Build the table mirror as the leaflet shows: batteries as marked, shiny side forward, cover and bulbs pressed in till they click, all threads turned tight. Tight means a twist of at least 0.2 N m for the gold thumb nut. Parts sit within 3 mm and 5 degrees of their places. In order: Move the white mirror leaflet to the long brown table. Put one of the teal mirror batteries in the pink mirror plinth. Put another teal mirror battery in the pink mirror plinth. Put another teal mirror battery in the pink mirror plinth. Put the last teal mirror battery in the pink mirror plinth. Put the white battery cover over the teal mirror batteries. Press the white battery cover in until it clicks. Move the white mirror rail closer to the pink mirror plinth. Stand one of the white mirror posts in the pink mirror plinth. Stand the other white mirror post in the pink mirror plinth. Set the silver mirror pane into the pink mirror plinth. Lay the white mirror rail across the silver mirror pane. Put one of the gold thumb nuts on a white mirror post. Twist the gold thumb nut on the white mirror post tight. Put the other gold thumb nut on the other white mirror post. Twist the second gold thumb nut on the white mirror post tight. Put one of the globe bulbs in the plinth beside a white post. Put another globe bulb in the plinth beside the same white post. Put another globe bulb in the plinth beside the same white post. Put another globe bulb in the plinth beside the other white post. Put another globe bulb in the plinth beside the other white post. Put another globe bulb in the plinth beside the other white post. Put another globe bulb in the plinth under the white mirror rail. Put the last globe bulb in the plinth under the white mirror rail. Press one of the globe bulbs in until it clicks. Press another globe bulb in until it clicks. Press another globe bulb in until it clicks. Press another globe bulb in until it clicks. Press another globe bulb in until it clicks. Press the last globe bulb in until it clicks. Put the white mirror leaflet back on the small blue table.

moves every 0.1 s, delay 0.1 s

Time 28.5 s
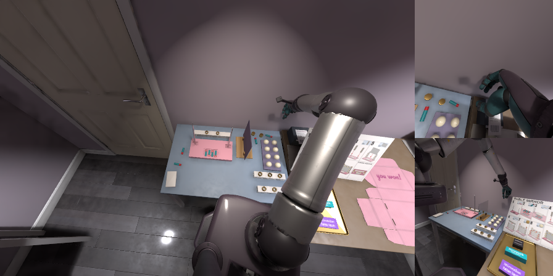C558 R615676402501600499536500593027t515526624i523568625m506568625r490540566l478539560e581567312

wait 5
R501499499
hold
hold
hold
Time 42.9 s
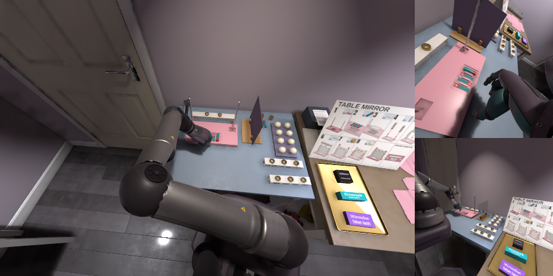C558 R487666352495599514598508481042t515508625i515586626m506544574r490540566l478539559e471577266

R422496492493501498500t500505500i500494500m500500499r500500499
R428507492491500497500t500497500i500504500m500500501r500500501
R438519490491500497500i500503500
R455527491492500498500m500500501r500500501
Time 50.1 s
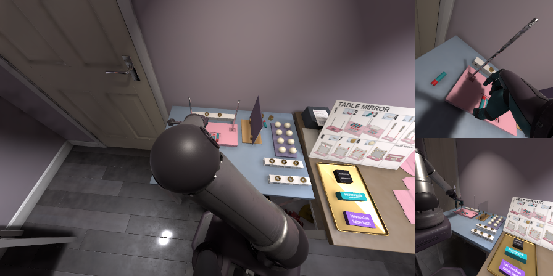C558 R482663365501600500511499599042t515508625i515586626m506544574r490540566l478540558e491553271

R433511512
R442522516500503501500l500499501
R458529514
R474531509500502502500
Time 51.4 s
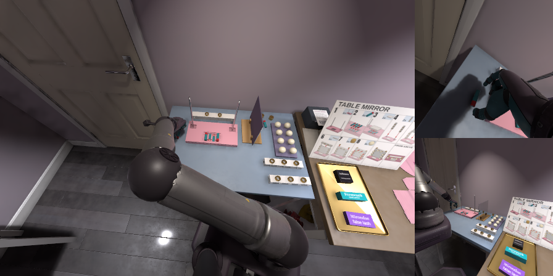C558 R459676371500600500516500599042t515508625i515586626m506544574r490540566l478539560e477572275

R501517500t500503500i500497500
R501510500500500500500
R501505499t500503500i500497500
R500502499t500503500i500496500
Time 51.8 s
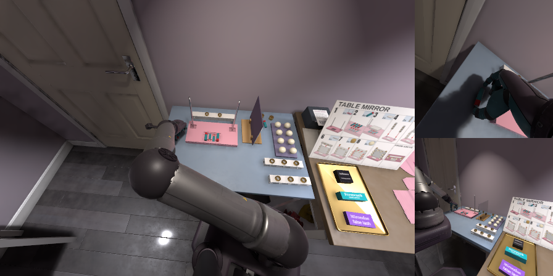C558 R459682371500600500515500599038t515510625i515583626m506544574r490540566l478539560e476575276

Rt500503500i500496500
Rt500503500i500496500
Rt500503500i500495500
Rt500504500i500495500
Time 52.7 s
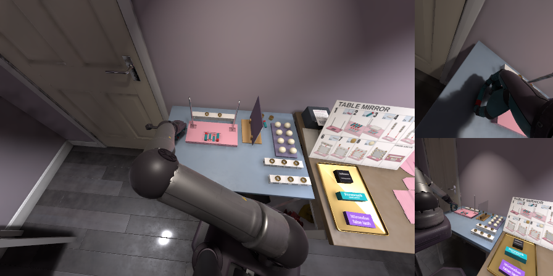C558 R459682371500600500515500599030t515514625i515575625m506544574r490540565l479539559e476575276

R512468494t501517498i502486498m500500497r500500497l501500497
R525459488m500500497r500500497l501501497
R541459483499500500500i502485497m500500497
R558465481t500515497m500500497r500500497l500500498
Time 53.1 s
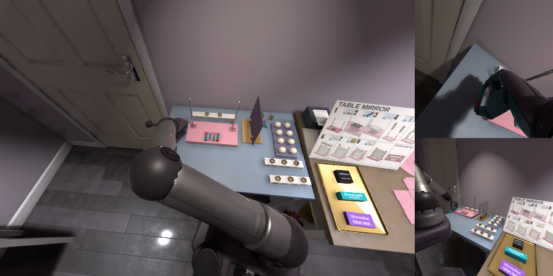C558 R463672369500600500515500599028t515516625i515575626m506544570r490540561l479539555e481564272

R570475485499499500500m500500497r500501497l500500498
R578484492500497500500
R577495497500496500500t501516497m500500497r500501498l500501498
R571507501500496500500
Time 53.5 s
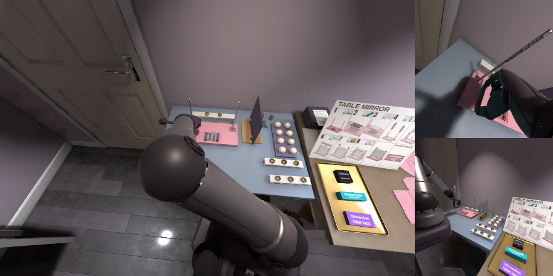C558 R486664365500600499513501599029t514515624i515574625m506544566r490541558l479540553e494551274

R556517501500496500500
R537525501t502516498m500501498r500501499l500501499
R520523500
R509515499
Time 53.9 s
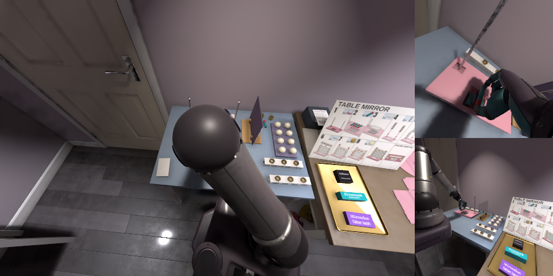C558 R503670365500600499509501600029t515515624i515575625m506544564r490541557l478541551e501550283

R503506499501500500500r499501499
hold
hold
R501499499
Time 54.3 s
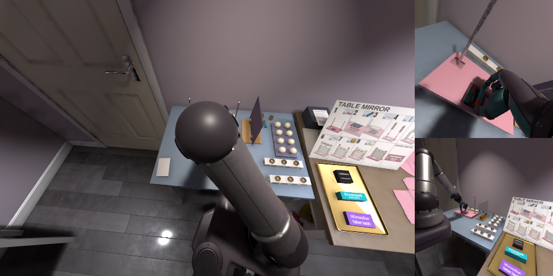C558 R504673365500600500509500600029t515515624i515574625m506545563r490542556l478541551e501551284

R501500499
R501503500
R501507500500499500500
R500509501
R500508500t501512498i501489498
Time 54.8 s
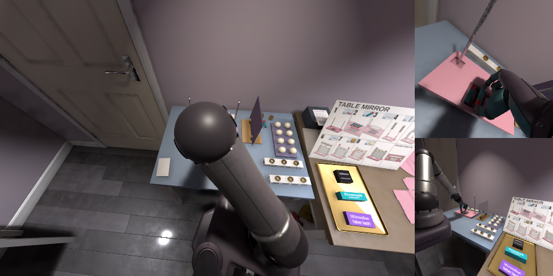C558 R505674366500600500509500600029t515515624i515574625m506545563r490542556l478541551e501552286

R500506500t500504500i500496500
Rt500499500i500501500
R501501499t500497500i500503500
Rt500495500i500505500
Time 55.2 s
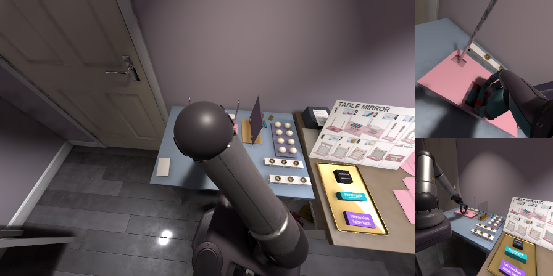C558 R504677366500600500508500600032t515514624i515576625m506545563r490542556l478541551e500553287

Rt500494500i500508500m500499505r500499502l500500503
Rt500497500m500499506r500498506l500499503
Ri500505500m500500506r500500505l501498506
Rt500501500i500501500m500500506r500500503
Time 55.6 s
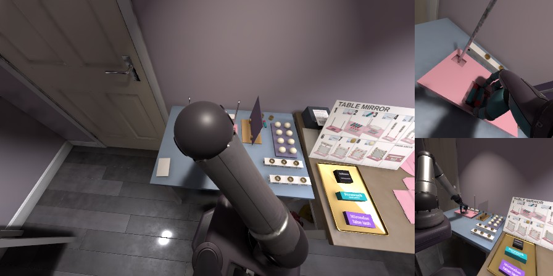C558 R505677366500600500508500600040t515509624i515584625m506544568r490541560l478541554e500553287

R501493498m500500505r500500502l500500503
R502482498r500500502l500500502
R506468494m500500502
R514457488499500500500r500500502
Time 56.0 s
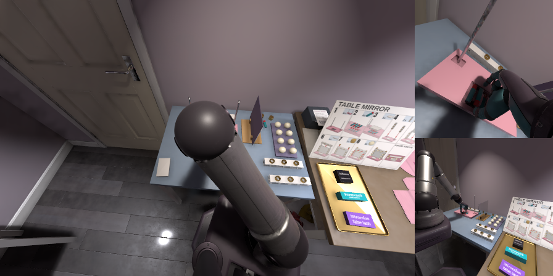C558 R505674366500600500508500600039t515510624i515584625m506544573r490541563l478540558e502550284

R525450482498501501500l501500501
R537445479r500500502
R546445481498501502500r500499501
R553446486497501502500r500499501
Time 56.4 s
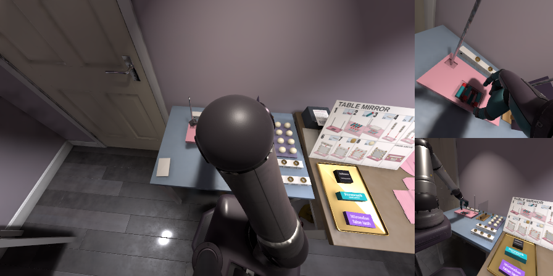C558 R513657360499600499509501600039t515510624i515584625m506544574r490541565l479539559e518537274

R559451493497502502500
R562456499498502502500
R564462505498502503500
R564467510499502504500
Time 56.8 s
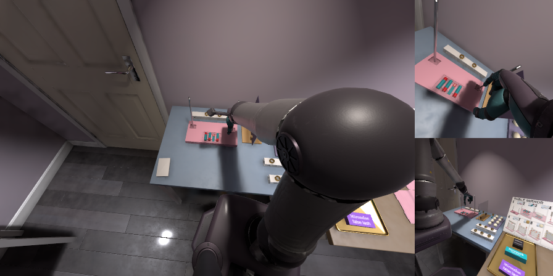C558 R532642358497600496511504599039t515510624i515584625m506544574r490540566l479539559e538530266

R564473515499501504500
R565478519500500504500
R567484524500500505500
R570492528501499506500
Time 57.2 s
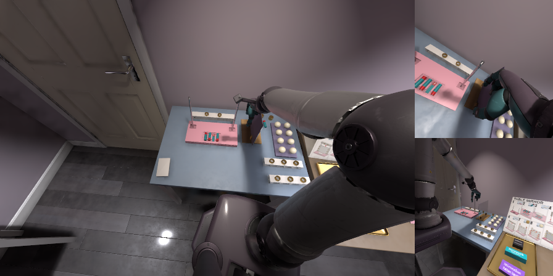C558 R552633364492600495512506599039t515510624i515584625m506544574r490540566l479539559e547530268

R569504532502498507500
R565519535503496508500
R556535535504495507500
R546549534504495506500e551534550
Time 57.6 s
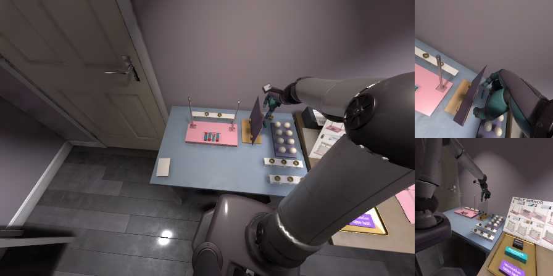C558 R574635375484599496509506599039t515510624i515584625m506544574r490540566l479539559e561535282

R535559531504495504500
R527565529504496502500
R521566525503496501500
R516563521503497500500
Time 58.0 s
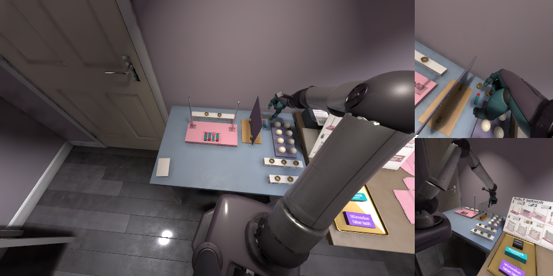C558 R585654386479598498503503600039t515510624i515584625m506544574r490540566l479539559e577549297

R511554516
R506544510502499500500
R502531505
hold
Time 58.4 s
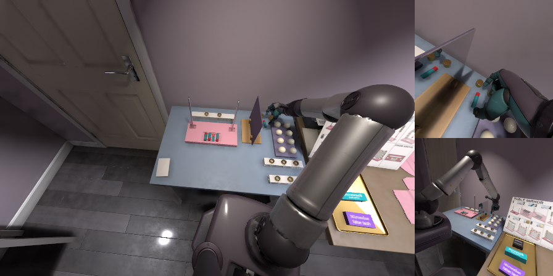C558 R589672391479598499500501600039t515510624i515584625m506544574r490540566l479539559e586560303

R500507499
hold
hold
hold
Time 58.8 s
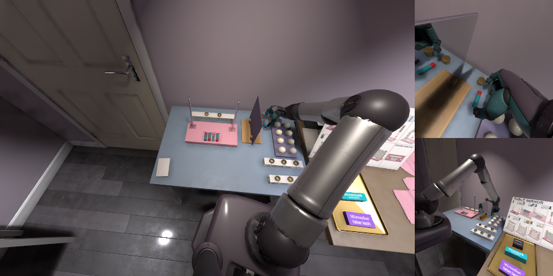C558 R589675391479598500500500600039t515510624i515584625m506544574r490540566l479539559e588562304

hold
hold
hold
R499500499
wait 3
R500508499
R501517500
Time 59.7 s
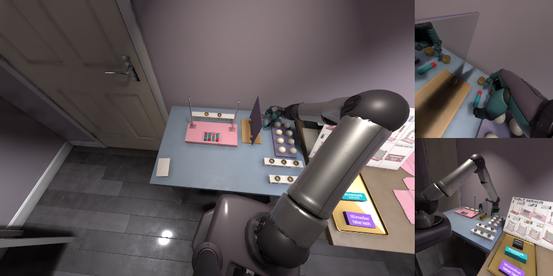C558 R589675391479598500500500600039t515510624i515584625m506544574r490540566l479539559e588562304

R501520500500499500500
R500517500t500504500i500495500
R500510499
R500505499t500504500i500495500
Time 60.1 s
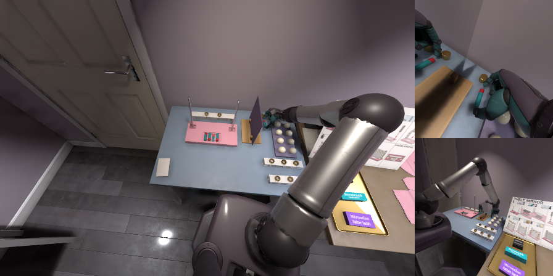C558 R589681391479598500499500600036t515511624i515582625m506544574r490540566l479539559e591567306

R501502499t500504500i500495500
Ri500495500
R500500499t500503500i500495500
Rt500502500i500497500
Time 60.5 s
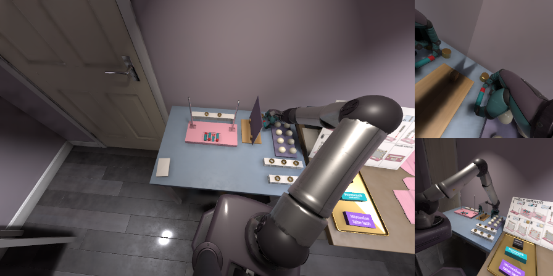C558 R589682391479598500499500600031t515515625i515577626m506544574r490540566l479539559e592567306

Rt501508499i501492499m500500498r500500498l500500499
Rt501513498i501487498m500500497r500500497l500500497
R499493499t501514498i502486497m500500497
R499480499500501499500t501516498i502484497m500500497r500500497
